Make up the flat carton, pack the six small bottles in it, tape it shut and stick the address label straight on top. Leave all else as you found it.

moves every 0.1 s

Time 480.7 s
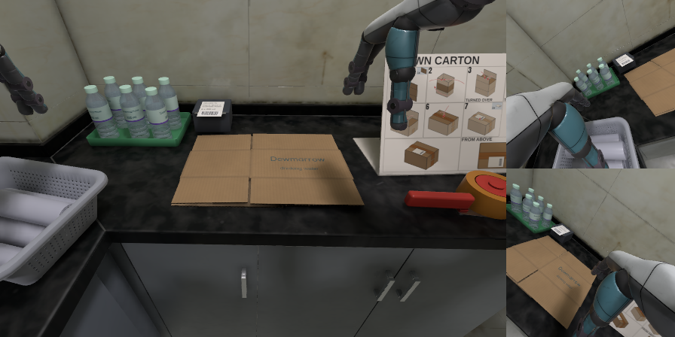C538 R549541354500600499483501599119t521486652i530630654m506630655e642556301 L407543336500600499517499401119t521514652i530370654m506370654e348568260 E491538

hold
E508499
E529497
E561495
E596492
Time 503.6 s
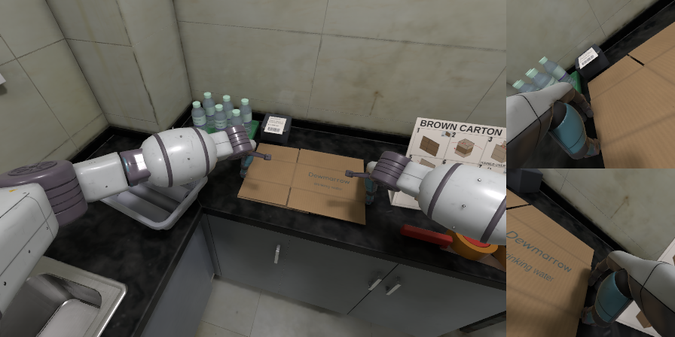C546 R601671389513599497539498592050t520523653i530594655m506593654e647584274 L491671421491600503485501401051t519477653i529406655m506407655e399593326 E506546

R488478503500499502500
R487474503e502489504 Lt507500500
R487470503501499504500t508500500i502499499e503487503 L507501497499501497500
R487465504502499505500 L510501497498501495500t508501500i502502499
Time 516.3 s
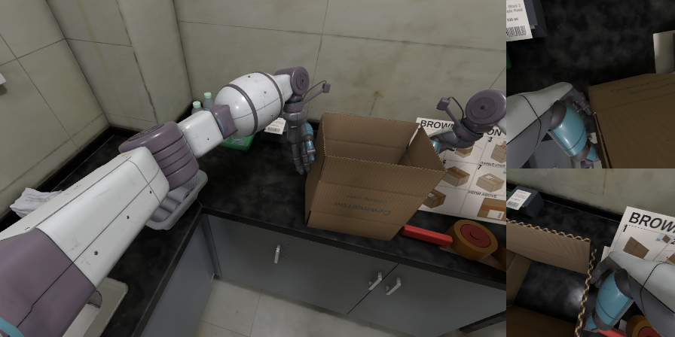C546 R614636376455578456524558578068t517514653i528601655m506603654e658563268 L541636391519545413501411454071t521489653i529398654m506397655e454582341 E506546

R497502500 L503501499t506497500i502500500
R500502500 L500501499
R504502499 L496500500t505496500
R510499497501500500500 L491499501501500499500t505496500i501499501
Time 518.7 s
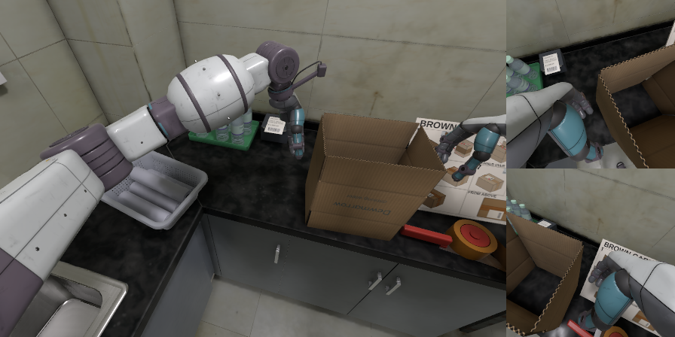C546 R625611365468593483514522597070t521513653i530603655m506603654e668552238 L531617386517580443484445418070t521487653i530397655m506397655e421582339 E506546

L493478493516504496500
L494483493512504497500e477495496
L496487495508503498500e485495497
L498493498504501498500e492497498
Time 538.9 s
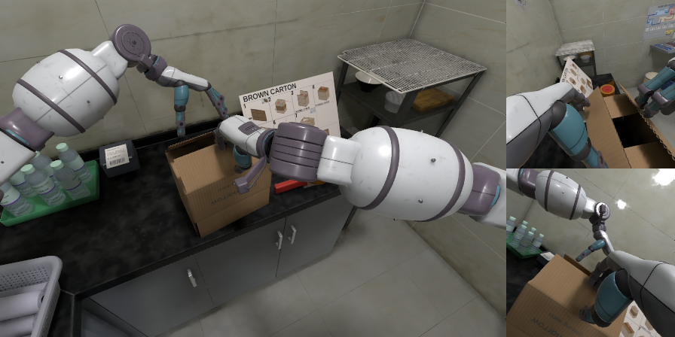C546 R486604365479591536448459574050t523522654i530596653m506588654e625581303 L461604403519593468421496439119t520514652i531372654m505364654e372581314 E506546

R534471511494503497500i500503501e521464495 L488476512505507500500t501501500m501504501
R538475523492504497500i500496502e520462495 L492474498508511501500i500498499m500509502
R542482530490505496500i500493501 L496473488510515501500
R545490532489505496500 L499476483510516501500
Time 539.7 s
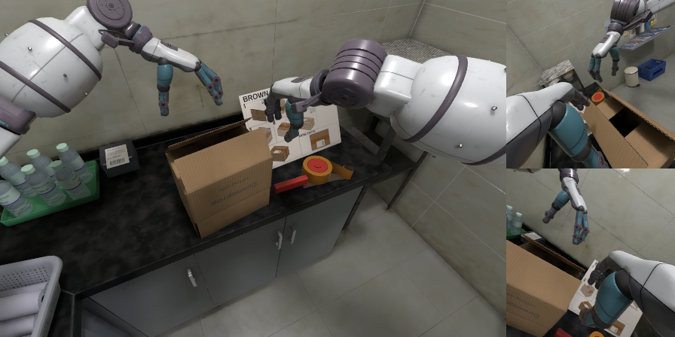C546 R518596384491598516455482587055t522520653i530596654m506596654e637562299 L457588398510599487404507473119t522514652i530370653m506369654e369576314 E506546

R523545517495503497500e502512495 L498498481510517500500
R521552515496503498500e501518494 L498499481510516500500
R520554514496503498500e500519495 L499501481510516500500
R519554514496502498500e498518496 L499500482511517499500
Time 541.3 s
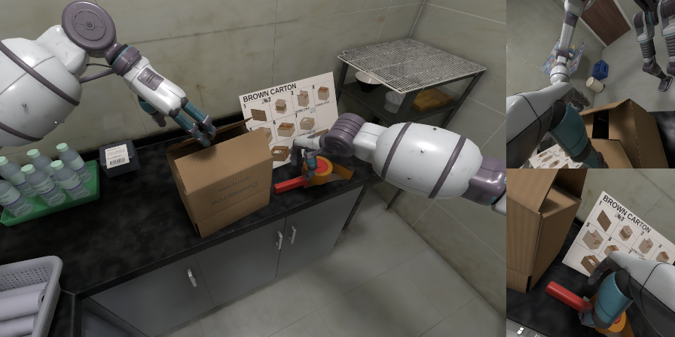C546 R540651400500600500462500593055t522520653i530596654m506596654e633579297 L455592376516595526412502548119t522514651i530370653m506369654e358581301 E506546

hold
hold
Le496492499
Le491482498
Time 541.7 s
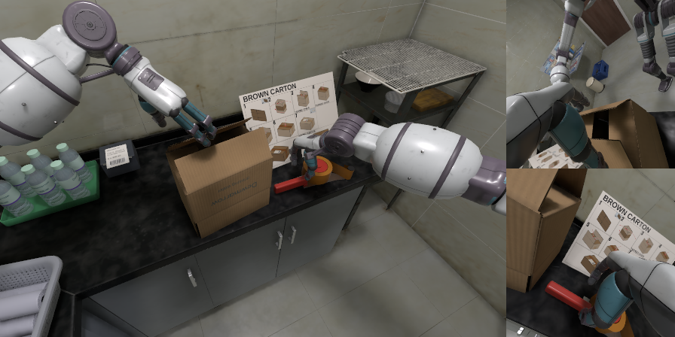C546 R540652400500600500462500593055t522520653i530596654m506596654e633579296 L455592376516595526412502548119t522514651i530370653m506369654e358580301 E506546

Le488474498
Le488474497
Le490474498
Le491474498
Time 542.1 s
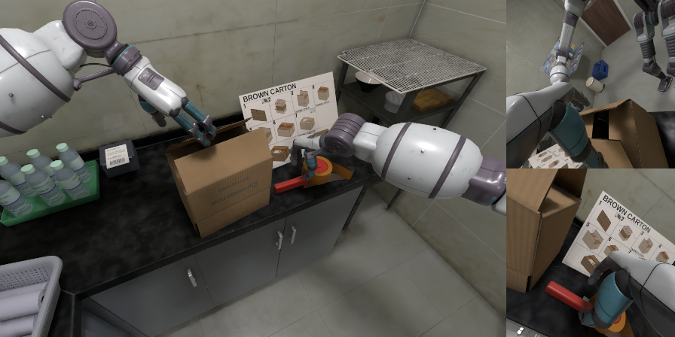C546 R540651400500600500462500593055t522520653i530596654m506596654e633579296 L455592376516595526412502548119t522514651i530370653m506369654e353569300 E506546

Le492475498
Le493477498
R500500500 Le494477498
Le495477498
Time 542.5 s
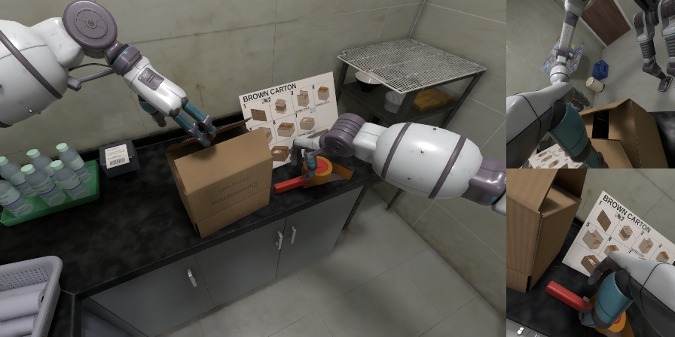C546 R540652400500600500462500593055t522520653i530596654m506596654e633579297 L455593376516595526412502548119t522514651i530370653m506369654e350560299 E506546

Le496477499
Le496478499
Le496479499
Le497479499
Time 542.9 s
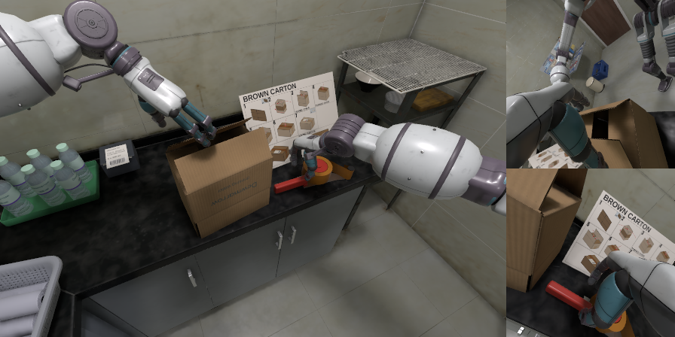C546 R540652399500600500462500593055t522520653i530596654m506596654e633579296 L455592376516595526412502548119t522514651i530370653m506369654e349551299 E506546

Le498479499
Le499479499
Le499480499
Le500480500
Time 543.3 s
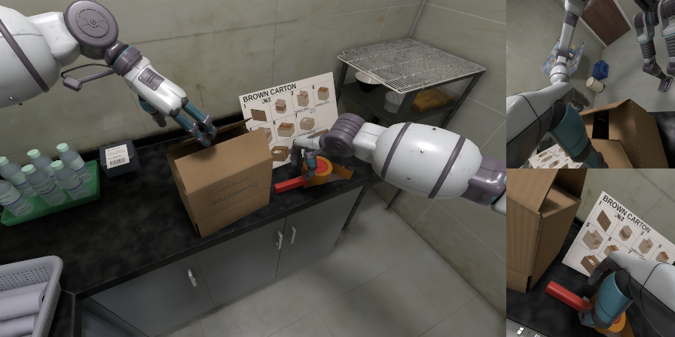C546 R540652400500600500462500593055t522520653i530596654m506596654e633579297 L455593376516595526412502548119t522514651i530370653m506369654e348543299 E506546

Le500480500
Le501480500
hold
hold
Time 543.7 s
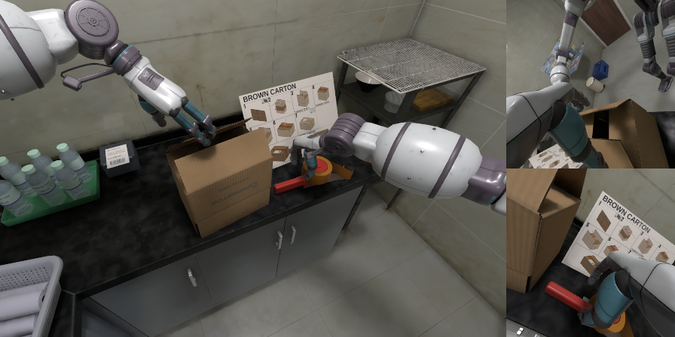C546 R540652400500600500462500593055t522520653i530596654m506596654e633579297 L455593376516595526412502548119t522514651i530370653m506369654e348536299 E506546

hold
hold
hold
hold
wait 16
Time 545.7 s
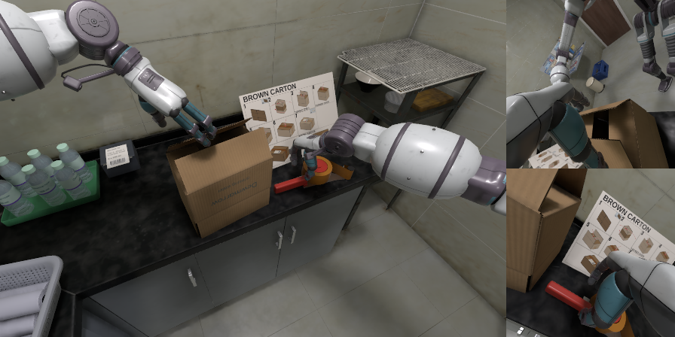C546 R540652400500600500462500593055t522520653i530596654m506596654e633579297 L455593376516595526412502548119t522514651i530370653m506369654e348536299 E506546

R500510500
R500521500
R500530500
R500530501
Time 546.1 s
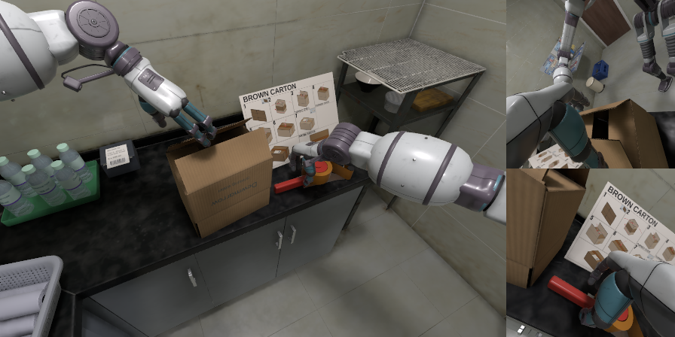C546 R541659400500600500462500593055t522520653i530596654m506596654e632583296 L455593376516595526412502548119t522514651i530370653m506369654e348536299 E506546

R500527501e495510500
R499524499e496509500 Le500496500
R499516500e497506500
R500510500
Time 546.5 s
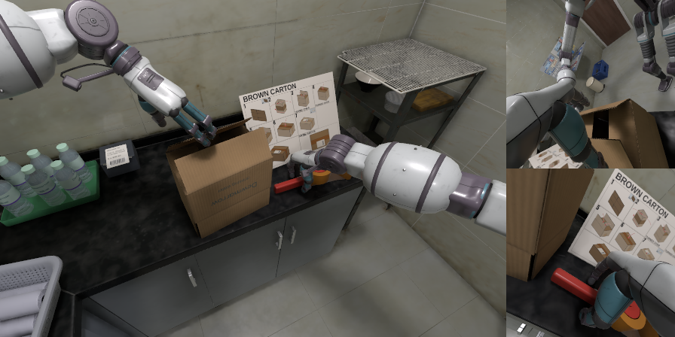C546 R540668400500600500462500593055t522520653i530596654m506596654e630586296 L455592376516595526412502548119t522514651i530370653m506369654e348535298 E506546

R501504500
hold
R500501500
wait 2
Rt500502500i500498500m500498500
Rt500504500i500495500m500495500
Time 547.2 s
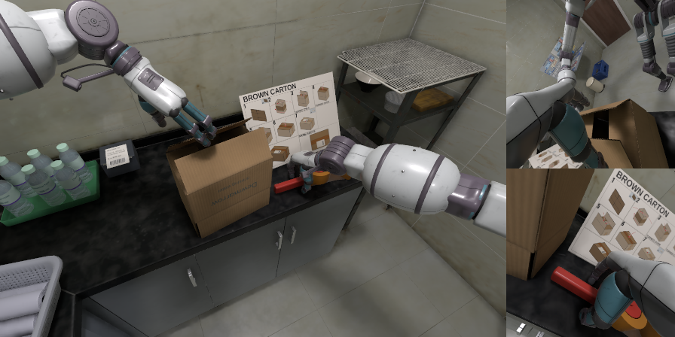C546 R540669400500600500462500593055t522520653i530595654m506596654e629587296 L455593376516595526412502548119t522514651i530370653m506369654e348535298 E506546

hold
Rt500504500i500496500m500495500
Rt500503500i500496500m500495500
Rt499503500i500496500m500495500
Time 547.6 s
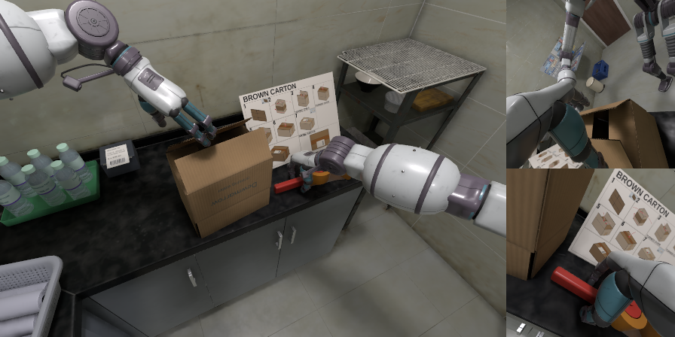C546 R540669400500600500462500593044t522525653i530590654m506589654e629587296 L455593376516595526412502548119t522514651i530370653m506369654e348535298 E506546

Rt499503500i500496500m500495500
Rt500503500i500496500m500495500
Rt500504500i500496500m500495500
Ri500496500m500495500
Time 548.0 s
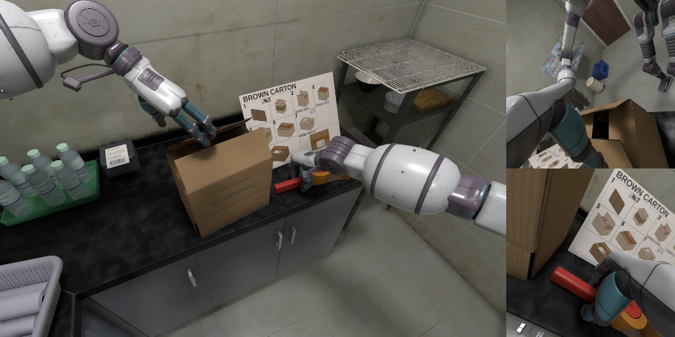C546 R540669400500600500462500593035t521528653i530585654m506583654e629587296 L455593376516595526412502548119t522514651i530370653m506369654e348535298 E506546

Rt500504500i500496500m500495500
Rt500504500i500496500m500495500
Rt500504500i500496500m500495500
Rt500504500i500496500m499500500
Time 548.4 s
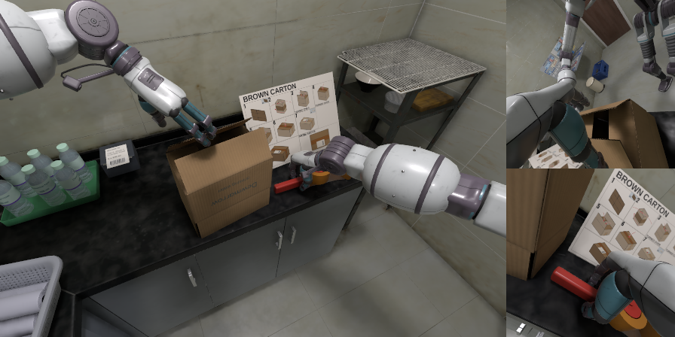C546 R540669400500600500462500593026t522533653i530580654m506578655e629587296 L455593376516595526412502548119t522514651i530370653m506369654e348535298 E506546

Rt500504500i500496500m500501499
Rt500504500i500496500
Rt500504500i500501500m500501500
Rt500504500i500501500
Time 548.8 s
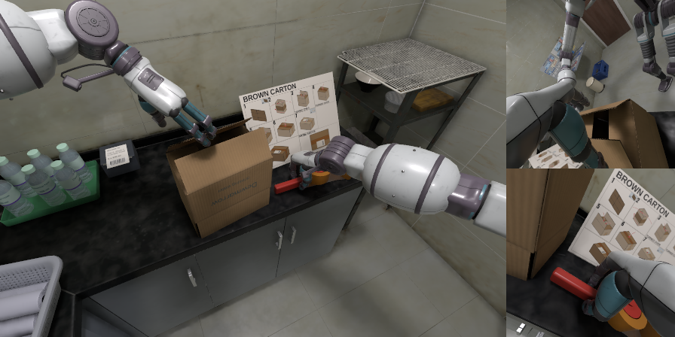C546 R540669400500600500462500593021t522537653i530577655m506579654e629587296 L455593376516595526412502548119t522514651i530370653m506369654e348535298 E506546

Rt500507498i500494498m500498499
Rt502519494i500485496m500494498
Rt503530488i500478492m501490496
Rt503532487i499477491m501490496
Ri499477491
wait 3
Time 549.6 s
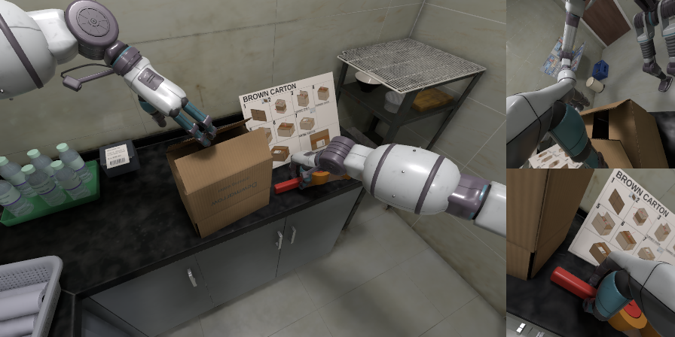C546 R540669400500600500462500593016t522540652i530576654m506577653e629587296 L455593376516595526412502548119t522514651i530370653m506369654e348535298 E506546

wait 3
R500499500
R500495500499500503500
R501488500498500506500
R503478501496501511500
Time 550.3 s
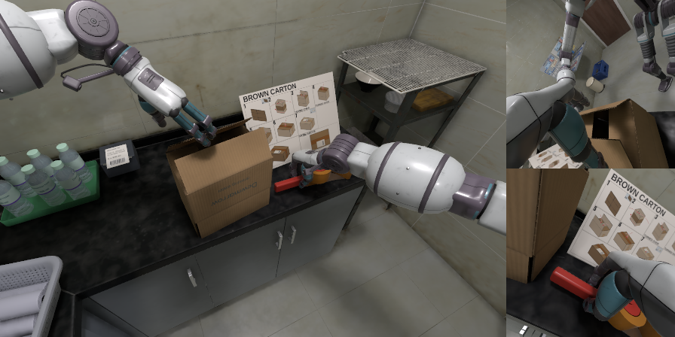C546 R541667400495600498463500593016t522541652i531576655m506578654e630586295 L455593376516595526412502548119t522514651i530370653m506369654e348535298 E506546

R504470501495501515500
R504466501494501518500
R504465501494501519500
R503467502494502518500t505530488m500488495e511492492
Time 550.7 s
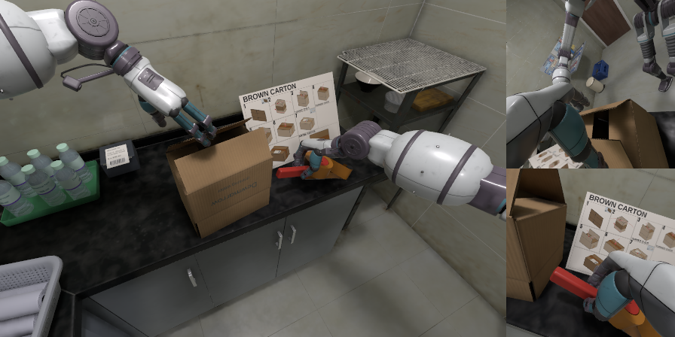C546 R541654400471595490465499593016t521541652i531576655m506578654e635583292 L455593376516595526412502548119t522514651i530370653m506369654e348535298 E506546

R503471501495505517500e510495491
R502476500496509516500e510498489
R502479499496512514500
R502480499497514513500
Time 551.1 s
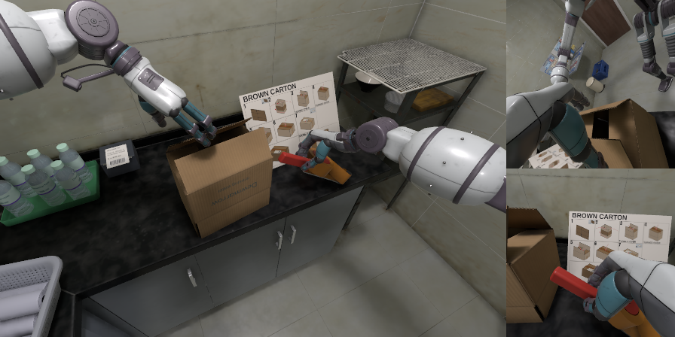C546 R541644400451587489477499597016t521541652i531576655m506578654e639581288 L455593376516595526412502548119t522514651i530370653m506369654e348535298 E506546

R502481498498515513500
R502482498499516513500
R502482498499516512500
R501482498500516512500
